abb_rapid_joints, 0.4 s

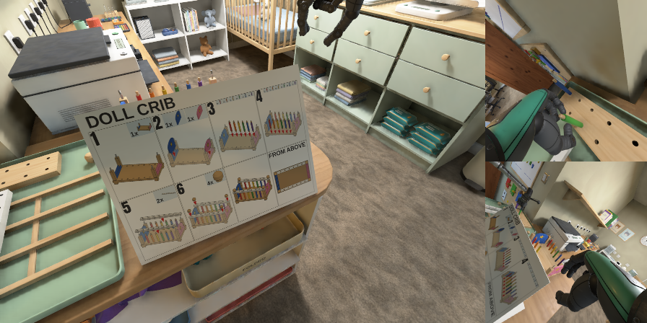R joints 111 22 -78 51 125 -69 -46, 656 -24 324, 8 29 -95, 26 92 30, 34, tips 15 22 124, 24 71 125, 6 71 125, -10 40 66, -21 39 60. L joints -14 98 8 67 65 -78 95, 381 762 91, 1 0 -100, 31 -95 0, 10, tips 17 -29 106, 18 -65 108, 6 -44 74, -10 -41 66, -21 -39 60. Torso joints 190. Base. Head 11 34. Camera 170 18 457, 69 16 -71, 19 -98 -4
T_ROB_R: MoveAbsJ [111.1,22.3,-77.6,50.7,125.3,-69.1,-46.0], vmax, fine, tool0;
T_ROB_R: g_MoveTo 33.7;
T_ROB_R: Set_thumb [14.9,22.2,124.3];
T_ROB_R: Set_index [23.7,70.8,125.1];
T_ROB_R: Set_middle [6.1,71.0,124.8];
T_ROB_R: Set_ring [-9.7,40.2,65.7];
T_ROB_R: Set_little [-21.4,39.3,59.6];
T_ROB_L: MoveAbsJ [-13.5,97.7,8.3,67.2,65.1,-77.6,94.8], vmax, fine, tool0;
T_ROB_L: g_MoveTo 10.2;
T_ROB_L: Set_thumb [17.1,-29.0,106.4];
T_ROB_L: Set_index [17.5,-64.7,107.7];
T_ROB_L: Set_middle [6.0,-43.6,74.0];
T_ROB_L: Set_ring [-9.7,-40.6,65.7];
T_ROB_L: Set_little [-21.3,-38.8,59.9];
Set_torso [189.6];
Set_base [0.0,0.0,0.0];
Set_head [11.4,34.3];

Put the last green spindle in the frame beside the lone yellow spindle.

T_ROB_R: g_MoveTo 33.5;
T_ROB_R: Set_thumb [15.0,22.3,124.3];
T_ROB_R: Set_index [23.6,70.6,125.1];
T_ROB_R: Set_ring [-9.7,39.6,65.7];
T_ROB_R: Set_little [-20.9,39.1,59.6];
T_ROB_L: g_MoveTo 3.5;
T_ROB_L: Set_thumb [18.1,-32.5,106.4];
T_ROB_L: Set_index [18.8,-57.0,107.9];
T_ROB_L: Set_middle [5.7,-43.9,73.6];
T_ROB_L: Set_little [-20.6,-38.7,59.9];
